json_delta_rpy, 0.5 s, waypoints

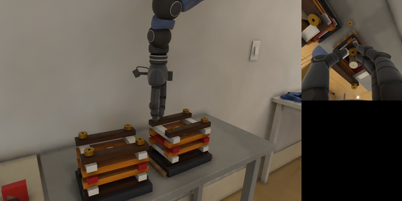R 710 -167 182, 0 0 -100, 53 -85 0, 25, tips 0 -25 177, 15 23 179, -15 22 178. Base. Camera 261 379 456, 63 -72 -31, -75 -66 2

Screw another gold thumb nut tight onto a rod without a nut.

{"arm": {"position": {"x": -1.1, "y": -0.3, "z": -2.4}, "rotation": {"roll": 0.2, "pitch": 0.1, "yaw": 20.4}, "grip": 0.00, "thumb": {"thumb_x": 0.0, "thumb_y": 14.2, "thumb_z": -5.0}, "index": {"index_x": 0.0, "index_y": -13.5, "index_z": -3.8}, "middle": {"middle_x": 0.0, "middle_y": -13.0, "middle_z": -4.0}}, "base": {"forward": -0.1, "left": 0.1, "turn_left": 0.0}}
